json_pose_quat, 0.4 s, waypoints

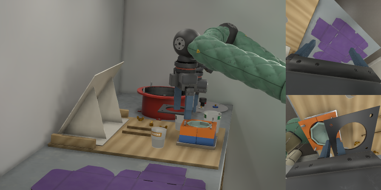R 671 -198 144, 1 0 -100, 92 -40 1, 21. L 824 197 234, 0 0 -100, 0 100 0, 110. Base. Camera 1236 1571 576, -20 -96 -21, -98 19 7
{"right": {"position": [0.671, -0.198, 0.144], "rotation": [0.003, 0.836, 0.548, 0.003], "gripper": 0.021}, "left": {"position": [0.824, 0.197, 0.234], "rotation": [0.001, 0.000, -1.000, -0.001], "gripper": 0.110}, "base": [0.000, 0.000, 0.000]}

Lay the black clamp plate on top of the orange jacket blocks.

{"right": {"position": [0.597, -0.152, 0.155], "rotation": [0.002, 0.836, 0.548, 0.002], "gripper": 0.000}}
